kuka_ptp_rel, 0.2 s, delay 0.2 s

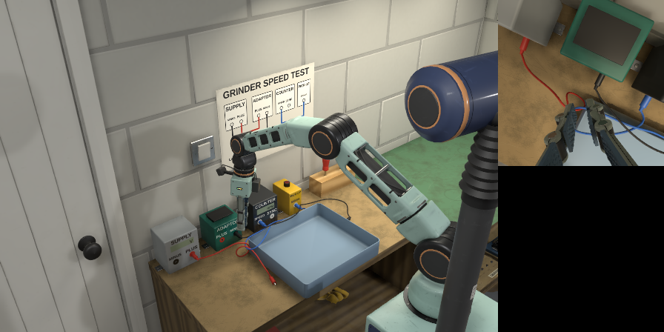R joints -11 52 -6 65 11 61 -37, 660 118 127, 2 9 -100, 65 -76 -6, 18. Torso joints 430. Base. Camera -401 815 1045, 72 -50 -49, -59 -81 -5

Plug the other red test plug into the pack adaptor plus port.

PTP_REL {A1 1.03, A2 -0.46, A3 3.74, A4 0.96, A5 -3.97, A6 3.01, A7 -14.48}
